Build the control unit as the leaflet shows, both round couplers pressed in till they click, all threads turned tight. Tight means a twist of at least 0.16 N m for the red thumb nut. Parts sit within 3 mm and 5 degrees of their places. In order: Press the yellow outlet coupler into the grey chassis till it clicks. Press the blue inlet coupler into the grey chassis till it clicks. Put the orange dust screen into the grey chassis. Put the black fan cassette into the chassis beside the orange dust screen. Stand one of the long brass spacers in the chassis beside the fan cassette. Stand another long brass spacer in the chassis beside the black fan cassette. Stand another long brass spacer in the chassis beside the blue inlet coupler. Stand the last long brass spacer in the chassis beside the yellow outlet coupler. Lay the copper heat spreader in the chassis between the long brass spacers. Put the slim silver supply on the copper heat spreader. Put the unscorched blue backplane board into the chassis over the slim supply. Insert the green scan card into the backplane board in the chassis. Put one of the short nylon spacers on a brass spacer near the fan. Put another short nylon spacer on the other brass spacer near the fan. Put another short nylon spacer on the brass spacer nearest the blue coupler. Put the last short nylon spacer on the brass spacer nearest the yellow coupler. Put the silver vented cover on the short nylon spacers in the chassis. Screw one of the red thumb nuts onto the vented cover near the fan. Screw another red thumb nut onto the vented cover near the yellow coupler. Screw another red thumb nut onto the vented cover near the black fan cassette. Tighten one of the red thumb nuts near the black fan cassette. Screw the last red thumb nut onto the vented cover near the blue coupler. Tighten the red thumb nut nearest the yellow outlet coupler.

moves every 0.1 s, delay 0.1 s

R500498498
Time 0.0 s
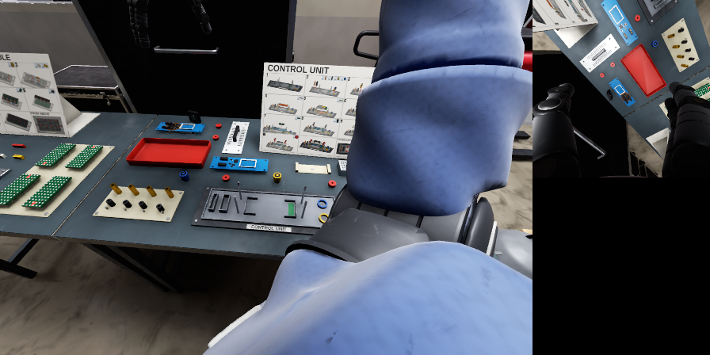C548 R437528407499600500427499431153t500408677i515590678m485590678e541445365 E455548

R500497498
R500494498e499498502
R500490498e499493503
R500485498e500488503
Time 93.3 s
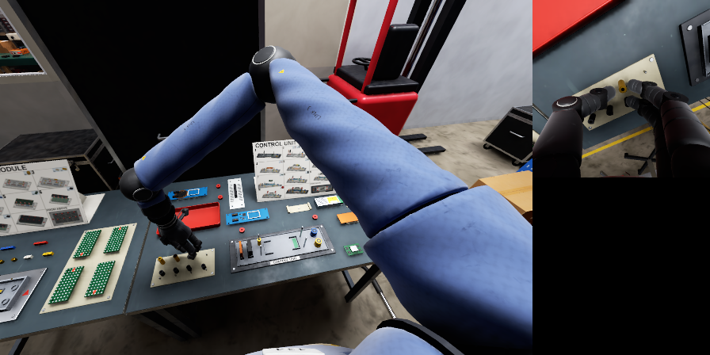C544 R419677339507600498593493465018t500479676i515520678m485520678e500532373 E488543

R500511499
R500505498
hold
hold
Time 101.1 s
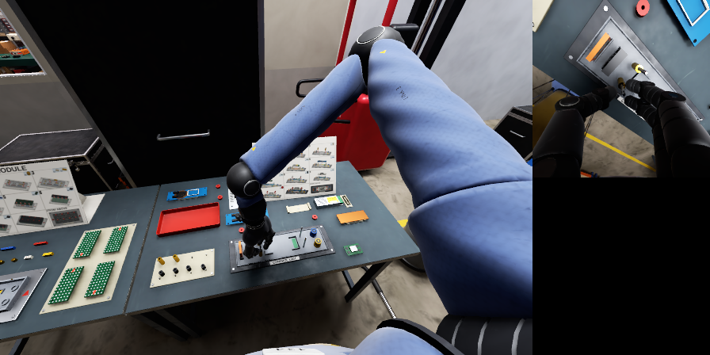C544 R487669338505600507565492576012t500482677i515517679m485517678e559524380 E488543

R477470498500510500500e485475494
R457476498500518500500e467483497
R442489497499523499500e449498499
R436500496499526499500e446509501
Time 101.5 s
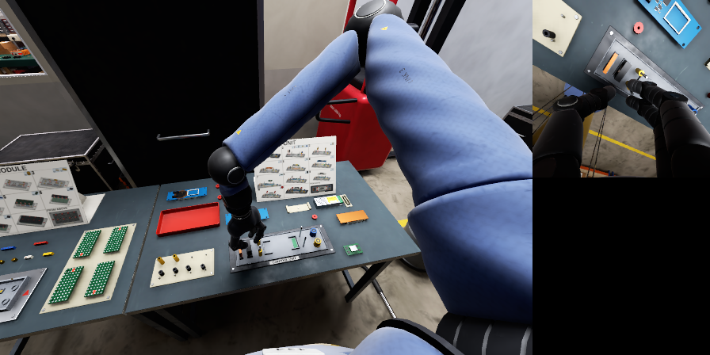C544 R475657339506600506577492563018t500479677i515519679m485519678e552514378 E488543

R434506496500527500500e445516500
R435506497501527501500e448518498
R437506496501527501500e450521496
R435506496501528501500e451520494
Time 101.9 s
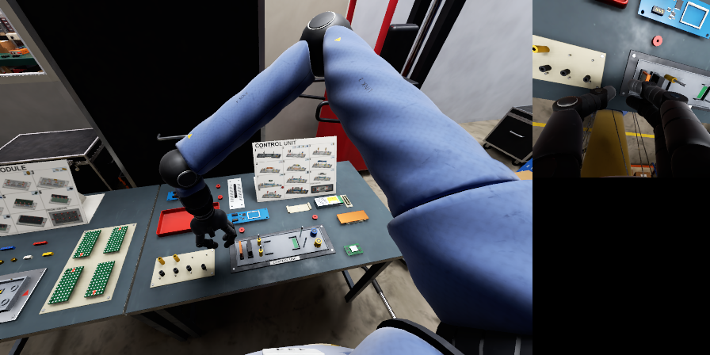C544 R449660338508600502595492529018t500479677i515520679m485519678e528518377 E488543

R434507496501527501500
R435506496501526501500
R440508496501525501500
R446509497501523501500
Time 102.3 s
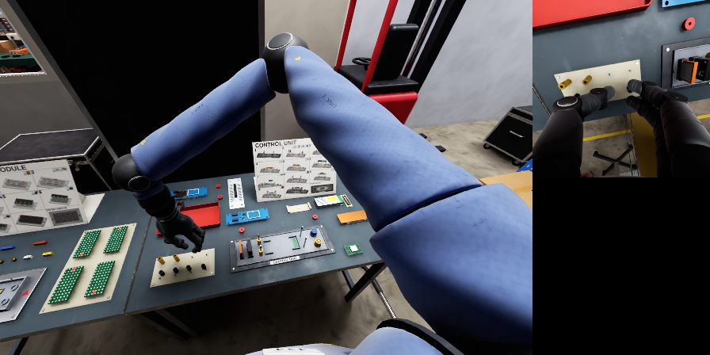C544 R422663337508600499599492490018t500479677i515520679m485519678e507527374 E488543

R458513498501518501500
R470515498501513501500
R483514498501507502500
R493511499
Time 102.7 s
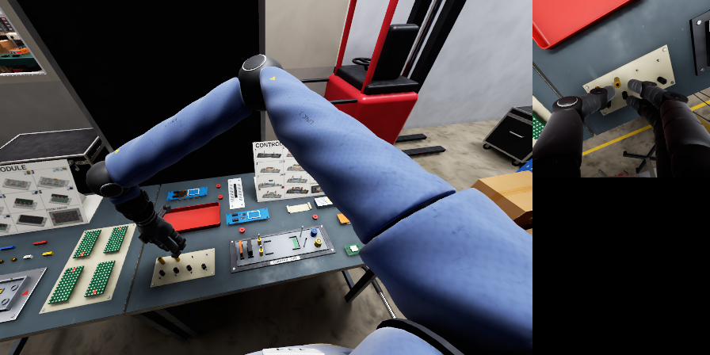C544 R406669337508600498594492466018t500479677i515520679m485519678e493536371 E488543

R499506500500501501500
hold
hold
hold
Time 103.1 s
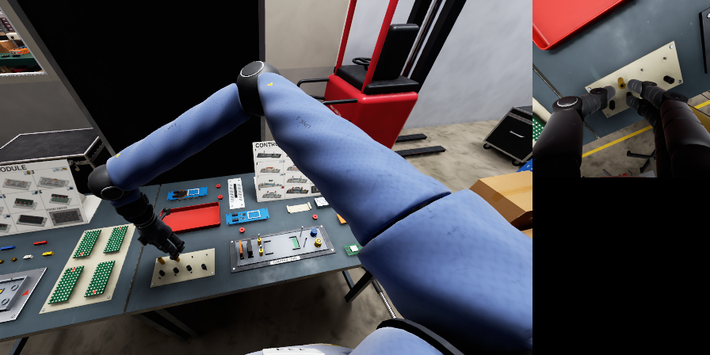C544 R405671337507600498593493465018t500479677i515520679m485519678e492539371 E488543

R500505499
R500512500
R500517500
R500518499e496510499
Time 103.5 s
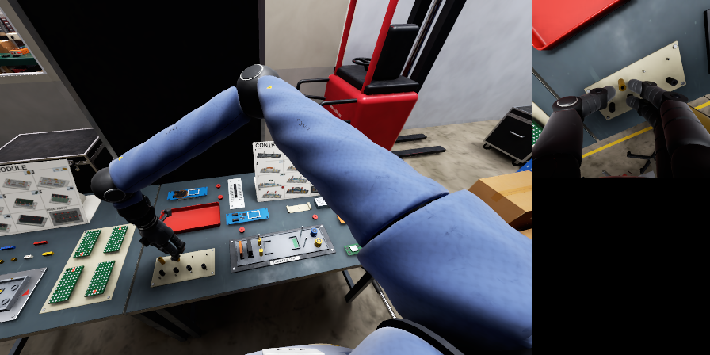C544 R405674337507600498593493465018t500479677i515520679m485519678e492541371 E488543

R500515498e498509500
R500511499
hold
hold
